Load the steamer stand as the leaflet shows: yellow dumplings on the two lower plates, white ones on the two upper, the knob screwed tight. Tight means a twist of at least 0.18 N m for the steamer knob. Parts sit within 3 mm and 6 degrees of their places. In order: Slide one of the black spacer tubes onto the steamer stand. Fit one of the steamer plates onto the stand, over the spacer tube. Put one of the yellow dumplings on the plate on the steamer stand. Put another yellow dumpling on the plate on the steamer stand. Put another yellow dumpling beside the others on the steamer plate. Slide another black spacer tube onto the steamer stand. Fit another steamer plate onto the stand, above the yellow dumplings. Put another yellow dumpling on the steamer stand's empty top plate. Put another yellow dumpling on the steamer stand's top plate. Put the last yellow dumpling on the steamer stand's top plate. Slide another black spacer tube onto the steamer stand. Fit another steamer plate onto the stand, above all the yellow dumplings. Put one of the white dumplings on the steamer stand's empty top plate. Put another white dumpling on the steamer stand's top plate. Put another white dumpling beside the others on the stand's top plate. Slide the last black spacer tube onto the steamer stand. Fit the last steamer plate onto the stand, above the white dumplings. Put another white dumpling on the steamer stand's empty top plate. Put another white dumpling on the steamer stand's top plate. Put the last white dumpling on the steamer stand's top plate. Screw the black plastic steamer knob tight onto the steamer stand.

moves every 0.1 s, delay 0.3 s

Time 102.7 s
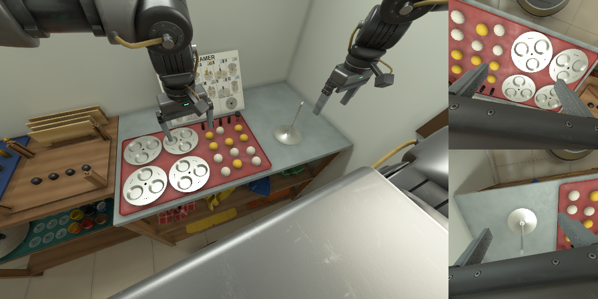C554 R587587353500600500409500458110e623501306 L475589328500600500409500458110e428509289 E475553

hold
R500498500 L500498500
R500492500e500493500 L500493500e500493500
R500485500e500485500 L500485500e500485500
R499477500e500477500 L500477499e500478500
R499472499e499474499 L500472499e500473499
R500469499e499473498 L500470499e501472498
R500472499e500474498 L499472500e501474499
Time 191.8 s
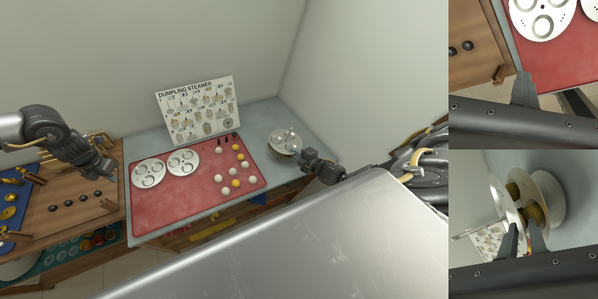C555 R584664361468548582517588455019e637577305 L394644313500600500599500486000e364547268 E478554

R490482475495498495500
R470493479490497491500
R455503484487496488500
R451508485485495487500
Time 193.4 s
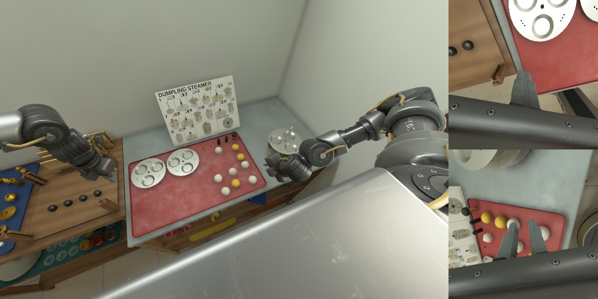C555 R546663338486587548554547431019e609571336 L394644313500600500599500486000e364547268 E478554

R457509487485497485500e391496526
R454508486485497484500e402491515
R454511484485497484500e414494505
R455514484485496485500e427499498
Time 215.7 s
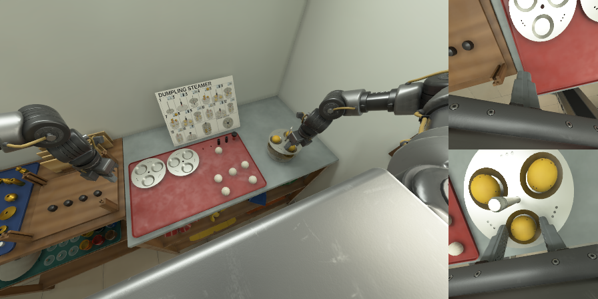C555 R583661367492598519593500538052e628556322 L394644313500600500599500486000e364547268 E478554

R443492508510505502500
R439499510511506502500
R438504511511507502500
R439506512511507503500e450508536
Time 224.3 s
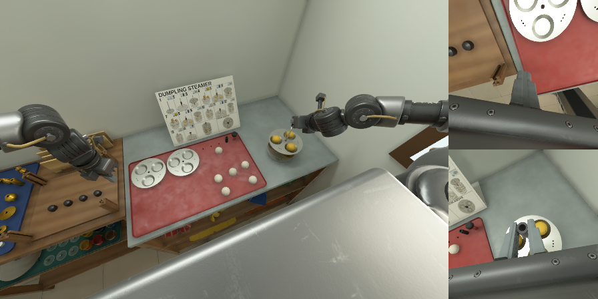C555 R578628378491568573599500512016e641555305 L394644313500600500599500486000e364547268 E478554

R500509500
R500515500
R500521500
R500531500
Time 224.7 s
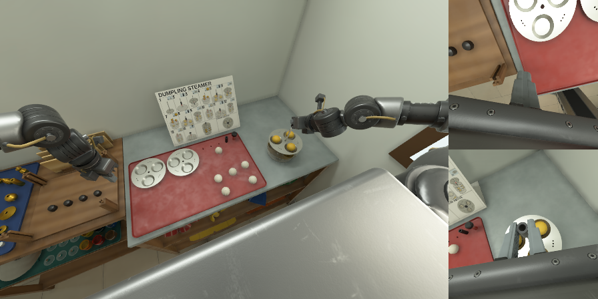C555 R578631378491568573599500512016e641555305 L394644313500600500599500486000e364547268 E478554

R500539500
R500544500
R500542500
R500534499e490518511
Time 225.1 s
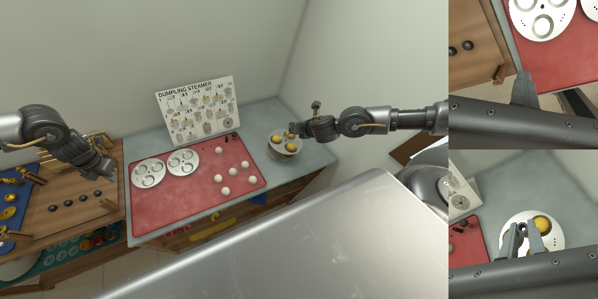C555 R578643378492568573599500512016e638558309 L394644313500600500599500486000e364547268 E478554

R500524499
R500512499
hold
hold
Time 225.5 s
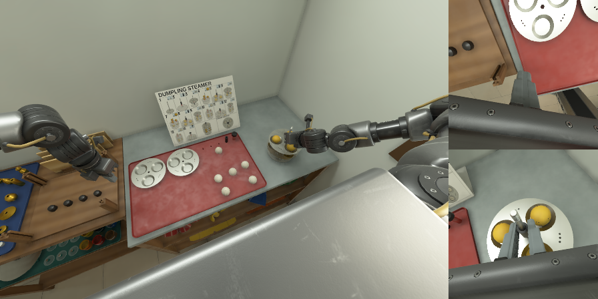C555 R578655378492568573599500512016e634564314 L394644313500600500599500486000e364547268 E478554

hold
R500500500499500500517
hold
hold
R500500500
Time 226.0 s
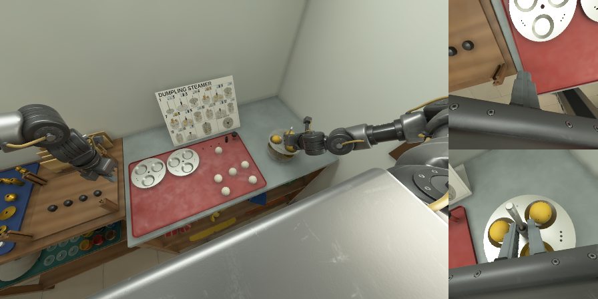C555 R578656378491568573599500512016e634565314 L394644313500600500599500486000e364547268 E478554

R500498499
R500490492
R499480484500500501500
R488477477499502504500
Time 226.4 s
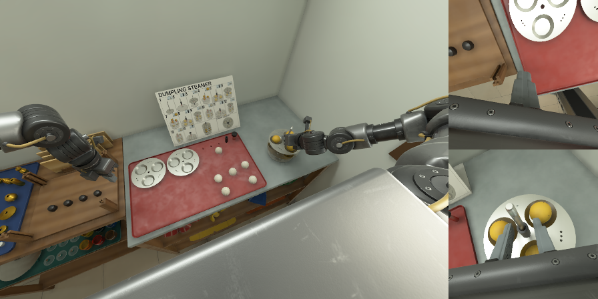C555 R578656378491568572599500512033e634565314 L394644313500600500599500486000e364547268 E478554

R474481475498504507500
R457493477496506511500
R447504482495507514500
R442511485495508515500e469516536
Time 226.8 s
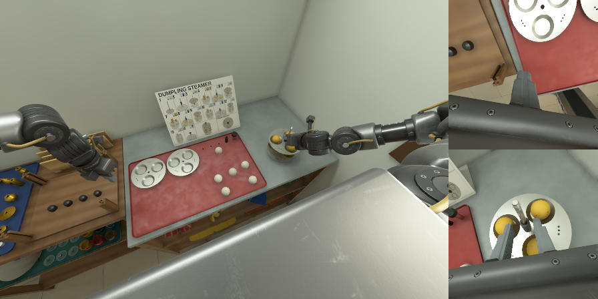C554 R574649371490569572599504509033e637562311 L394644313500600500599500486000e364547268 E478554

R440512485494508515500
R441511484494508515500
R441510484495508515500 L501500501
R441511483495508515500 L507504511502501499500
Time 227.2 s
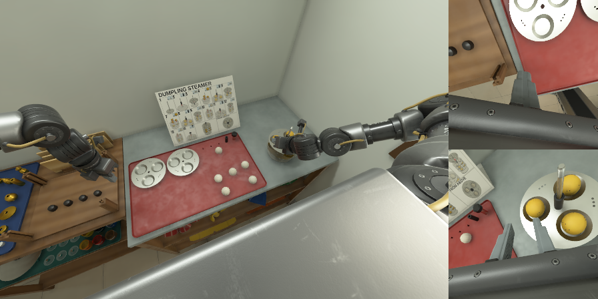C555 R557650365485571569598521500033e627568322 L394644313500600500599500486000e364547268 E478554

R441511484495508515500e453522528 L515510523505503499500
R441511485494508515500 L525516537507505498500
R441511485494508515500 L530519546509506498500
R441510485494508515500 L534520551509506497500
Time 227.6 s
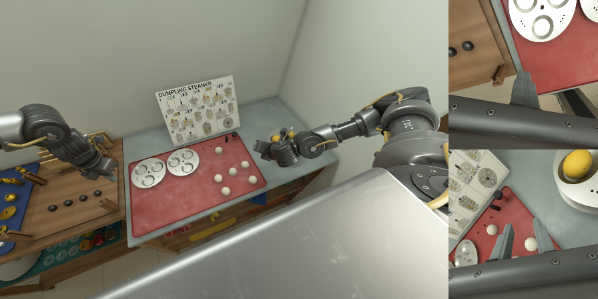C554 R532655358477572566590541487033e611577334 L396646317501600502599499485000e366548271 E478554

R442510484494508515500e456531508 L534520551510506497500
R442509484495508515500e455529506 L534519551510506497500
R441510484495508515500e453526504 L534520551511506498500
R441510484495508515500 L534520552511506498500
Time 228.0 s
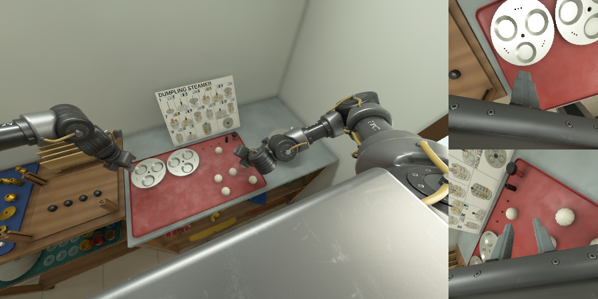C555 R509659352470571563578556474033e593587339 L408653334505599513597498477000e376555280 E478554

R440509485494508516500 L534520552511506497500
R442509485495508515500 L534520552510506497500
R442510485495508515500 L533521550510506497500
R443513485495507515500 L531527546510505498500
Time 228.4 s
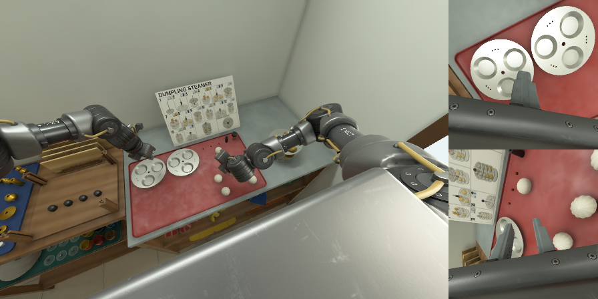C555 R490663347463569562565567463033e575597340 L420660352509597524595499470000e389564289 E478554

R447517486495507514500 L526533539509504498500
R461520490497505510500 L518535526506503499500
R478520494498503506500 L508529514
R492514498 L502518504
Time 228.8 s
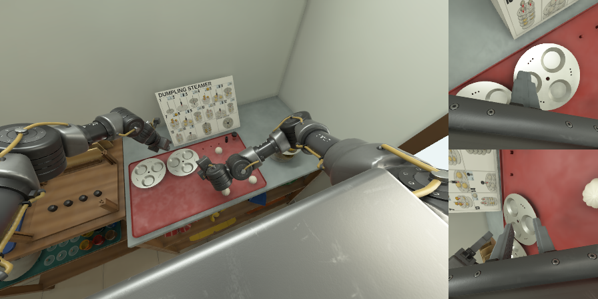C555 R465668341456565561544576451033e555604337 L433671371515593535593499462000e407576295 E478554

L501508501501500500500
hold
hold
hold
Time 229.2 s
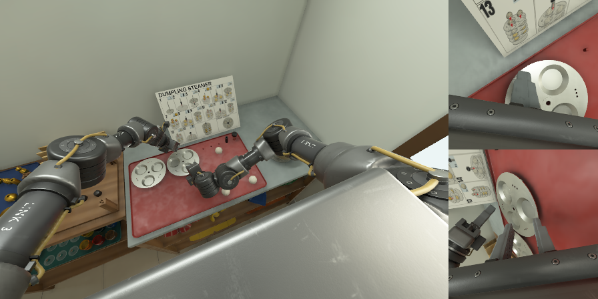C555 R459674339454564562538577449033e548606335 L435679375516592537592500461000e416583295 E478554

hold
R500501501 L499505500
R499502502 L498510500
R498502502 L499514500
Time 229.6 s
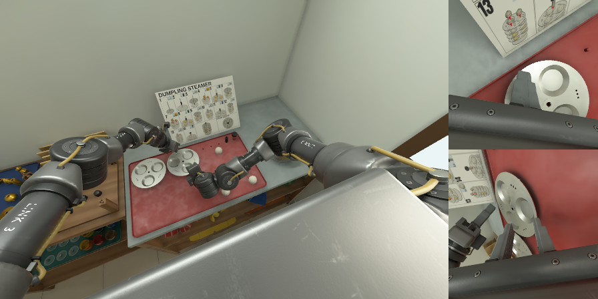C555 R459674339454564562538577449033e548606335 L435679375516591537592500461000e416584295 E478554

R498502502 L500512501
R498502503 L500509500
R498503504 L500507500
R495507507
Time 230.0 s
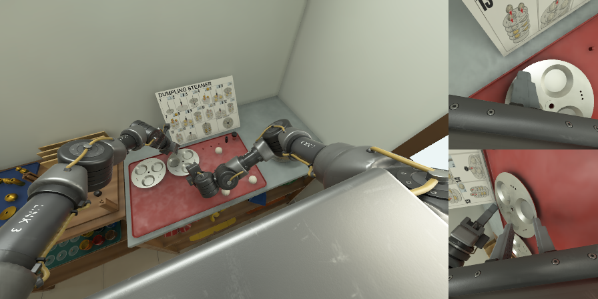C555 R459675340454564561538577449033e548607334 L434683375516591537592500461000e420587295 E478554

R492512511e494504497
R490515514 L501502499
R490514514
R493509509
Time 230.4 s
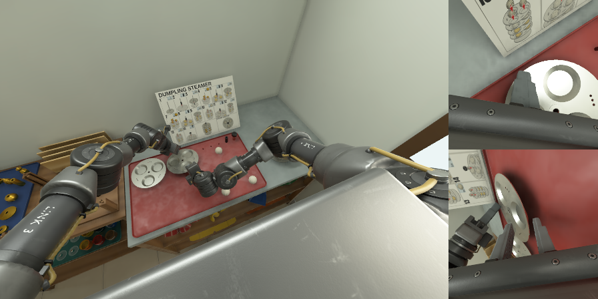C555 R457677343454564562538577449033e547608334 L434685376516591538592500461000e422589295 E478554

hold
hold
hold
R500500500500500500467
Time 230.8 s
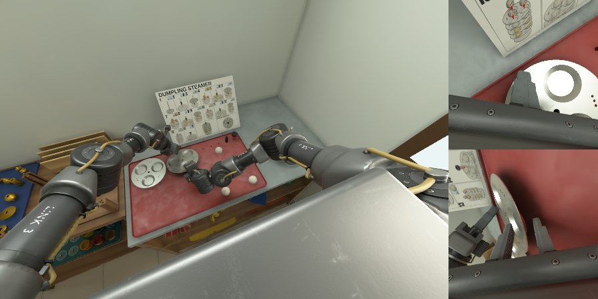C555 R454681347454564562538577449033e545609332 L434685376516591538592500461000e422589295 E478554

hold
hold
hold
hold
hold
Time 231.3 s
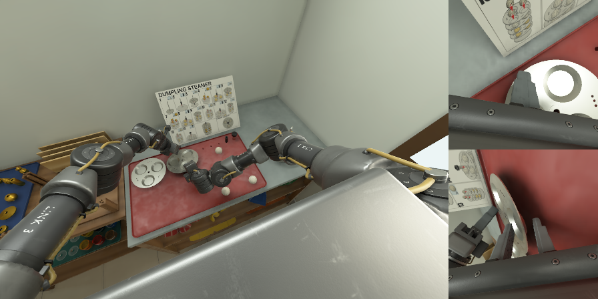C555 R454681347454564562538577449011e545609332 L434685376516591538592500461000e422589295 E478554

L499496501
L496485505
R499492501503500502500 L489472502499499500500
R499479501506500505500 L481461492497498501500
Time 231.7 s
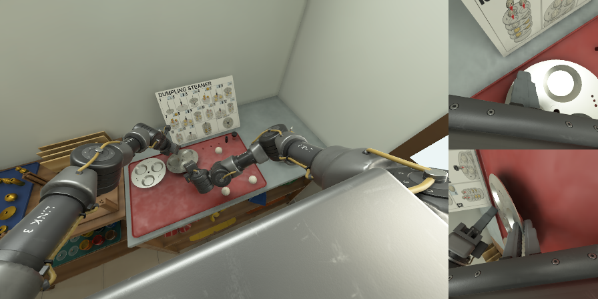C555 R454681346454564561539576448007e545610332 L434685376516591538592500461000e422589295 E478554

R502464501510500507500 L475461476494497501500
R508451502513500509500 L472467462493496502500
R517454503512501508500 L472475453491495502500e448467486
R524466505e475459515 L471478450491494503500
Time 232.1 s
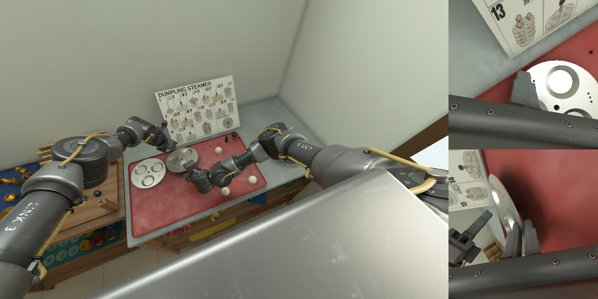C555 R454676346452560564535580452007e543605335 L430674374514592536593500463000e408577295 E478554

R523483506504503503500e485477507 L477483459492495502500
R514493504 L487490476
hold
R500500501
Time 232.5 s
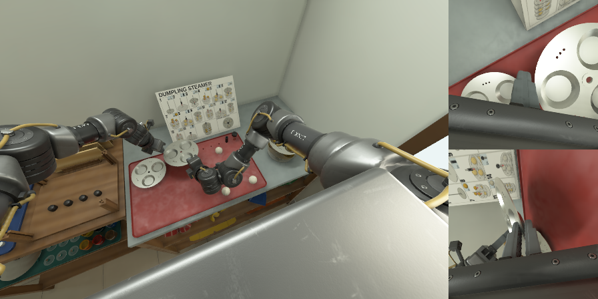C555 R461661348448548570529588462007e537590342 L419665358509596527595499469000e390566289 E478554

hold
hold
Re508511497
Re517522494
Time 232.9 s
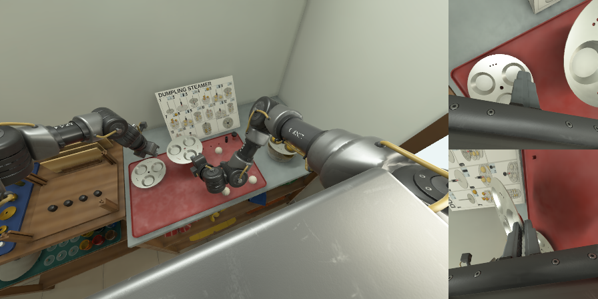C555 R463661348448547572527588462007e535589342 L417663354509597525596499471000e388565288 E478554

R500500500e523531490
Re523532488 L501500500
Re524533485
Re525534482
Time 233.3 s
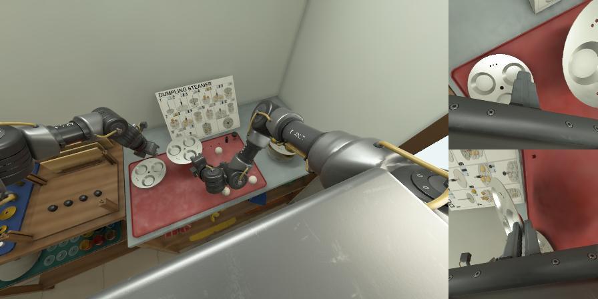C555 R463661348448547571528588462006e541596340 L417663354509597524596499471000e388565288 E478554

R500499500e525534479
Re523534476
Re522533474
Re520533471
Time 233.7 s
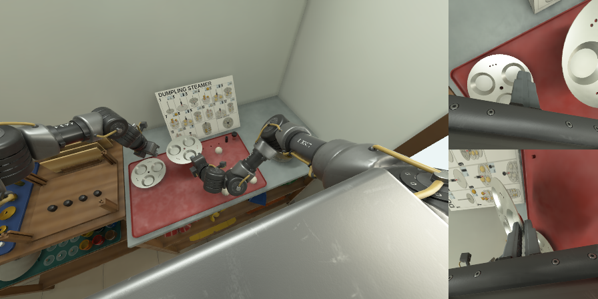C555 R463661348448547571528588462007e551608334 L417663354509597524596499471000e388565288 E478554

Re518532468
Re516531466
Re513530464
R500499500e510530462
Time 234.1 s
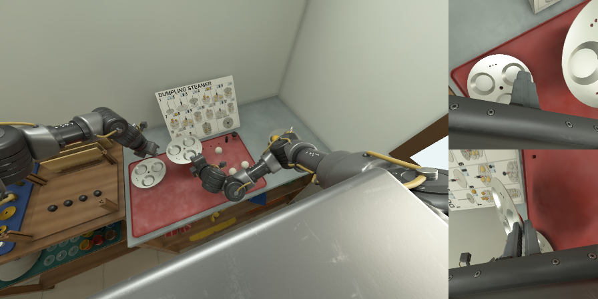C555 R463661348448547571528588462007e558621323 L417663354509597524596499471000e388565288 E478554

Re507528460
Re504526457
Re501524455
Re498523454
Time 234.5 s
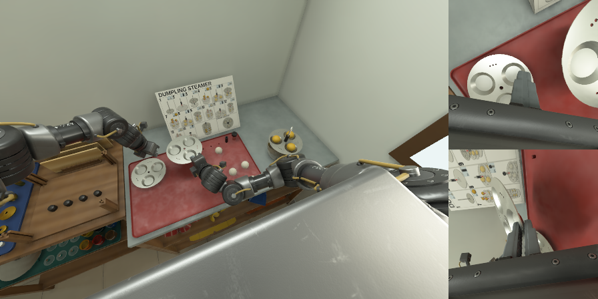C555 R462660348448547571528588462007e563631310 L417663354509597524596499471000e388565288 E478554

Re494521453
R501499500501501501500e491519451
Re487516451
R503498500e487512454 L498498496499500500500
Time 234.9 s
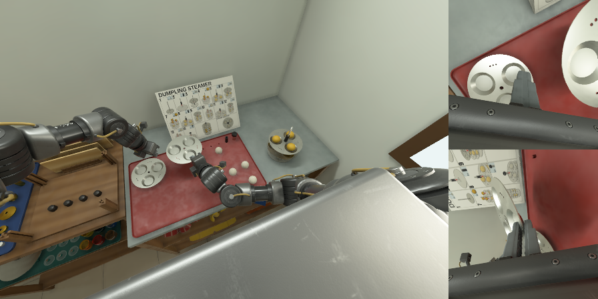C555 R462661348448547571528588462007e563640293 L417663354509597524596499471000e388565288 E478554

R511494500e499507469 L489491480496498501500
R523488502502501501500 L479483463493496502500
R540483504502503501500 L472478452492494503500
R551480505501504501500 L472477449491494502500
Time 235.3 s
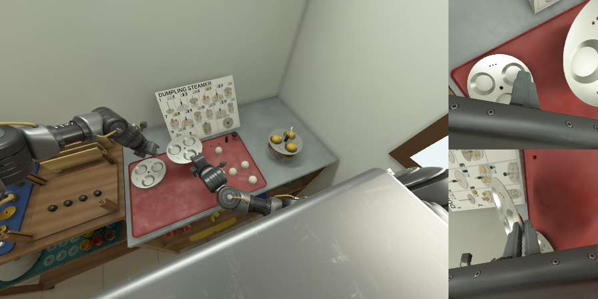C555 R463660348448547572527588462007e559645276 L417663353509597524596498471000e387564288 E478554

R558479506500504500500 L472477449491494502500
R558478507500503500500 L473477450491495502500
R558478507500503500500 L473478450491495503500
R558479507501504501500 L474479453491495502500
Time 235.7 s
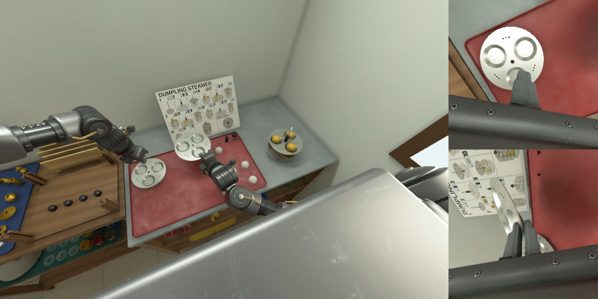C555 R481653350451546574525589462007e573644275 L406654334504599513598499479000e374556279 E478554

R558479506501504500500 L478483461492496502500
R558478506501504500500 L484488471494497501500e489488486
R557478507500503500500 L492494485e497491495
R558479507500504501500 L497498494498499500500e500495499
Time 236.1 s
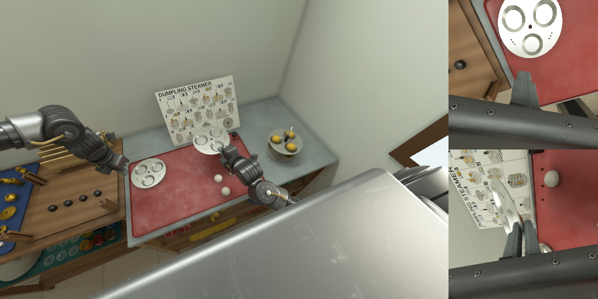C555 R500646352454546576524589461007e594638277 L397647318501600504599500484000e365550269 E478554

R559479508 Le501498501
R558479506500503500500
R558479507501504500500
R559482506500504500500
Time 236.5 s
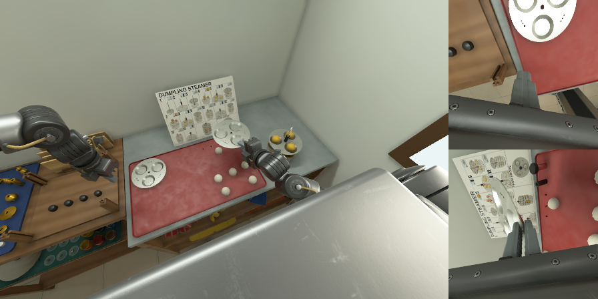C555 R522638355458546578521589460007e618622283 L394645313500600500599500486000e364547268 E478554

R560486506501504500500e546413514
R561490507500504500500e536409516
R561497507500504500500
R561502508500504500500
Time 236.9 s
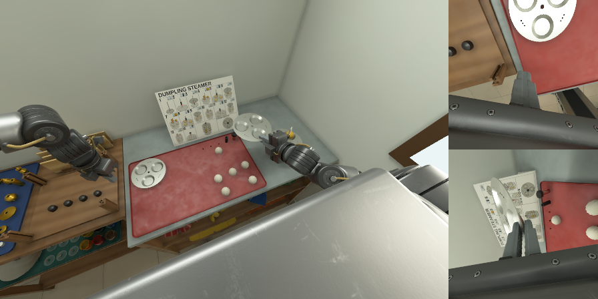C555 R548630358461546580519589459007e639591289 L394644313500600500599500486000e364547268 E478554

R560507507501504499500
R557511506
R546513505
R534513504500501500500
